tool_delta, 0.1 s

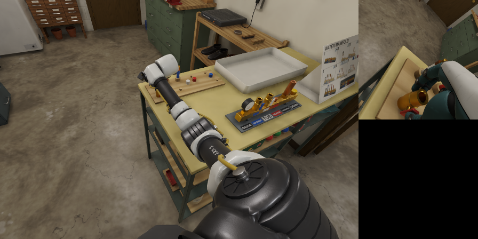R -69 543 705, 7 99 9, -44 -5 90, 34, tips 15 22 124, 23 70 126, 6 71 125, -10 40 64, -21 39 57. Base. Head -50 44. Camera 605, 4 73 68, 100 -6 0

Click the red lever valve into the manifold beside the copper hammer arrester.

R497501483500500499484t501513497i500491498m500491498r500500497l501500498 B500500500 E501500
